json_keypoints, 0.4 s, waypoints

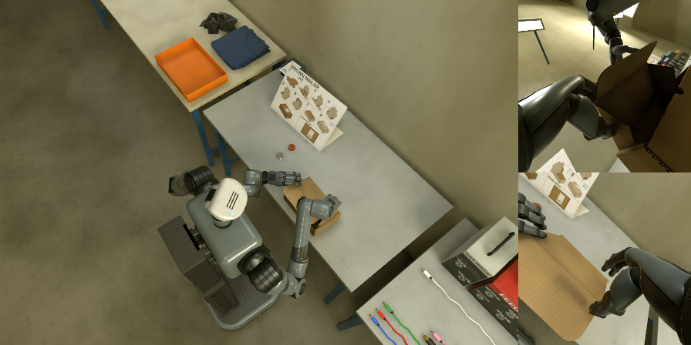R 477 -89 1000, -9 3 -100, 97 22 -8, 70, tips 17 3 123, 27 90 125, 6 90 124, -16 90 121. L 467 104 951, 78 -48 -41, -17 47 -87, 46, tips 17 -15 124, 26 -78 125, 6 -78 124, -15 -78 121. Base. Camera -45 -431 2438, 24 41 -88, 83 -55 -3
{"right": {"points": [488.5, -92.5, 1119.1, 433.7, -98.7, 1003.4, 520.7, -78.6, 995.9], "thumb": [16.9, 3.5, 123.5], "index": [27.5, 89.6, 124.8], "middle": [5.6, 89.5, 124.3], "ring": [-16.4, 90.0, 121.1]}, "left": {"points": [373.8, 161.8, 1000.6, 461.2, 120.0, 922.4, 472.7, 89.0, 979.9], "thumb": [17.1, -15.3, 123.8], "index": [26.4, -78.2, 124.9], "middle": [5.6, -78.0, 124.5], "ring": [-15.4, -78.1, 121.3]}, "base": [0.0, 0.0, 0.000]}

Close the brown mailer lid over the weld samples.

{"right": {"points": [524.9, -76.6, 1105.3, 435.2, -79.5, 1013.8, 517.0, -72.2, 977.5], "thumb": [16.9, 3.7, 123.5], "index": [27.4, 90.4, 124.6], "middle": [5.6, 89.6, 124.3], "ring": [-16.4, 90.1, 121.1]}, "left": {"points": [374.3, 161.3, 1001.3, 461.0, 119.2, 922.7, 472.9, 88.7, 979.4], "thumb": [18.3, -16.0, 123.9], "index": [26.4, -76.7, 124.7], "ring": [-15.0, -78.2, 121.3]}}
